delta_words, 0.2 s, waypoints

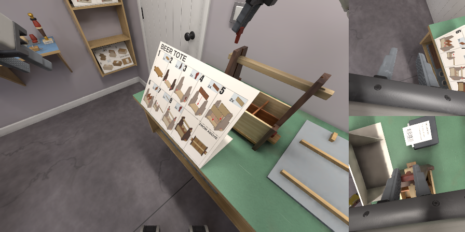R 209 119 488, -21 94 27, 79 0 61, 23. L -312 140 272, -11 78 61, 98 0 18, 36. Base. Head 0 49. Camera 457, 0 75 66, 100 0 0

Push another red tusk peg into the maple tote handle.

R down 18 near 5 ccw 1 close 10 L right 0 B500500500
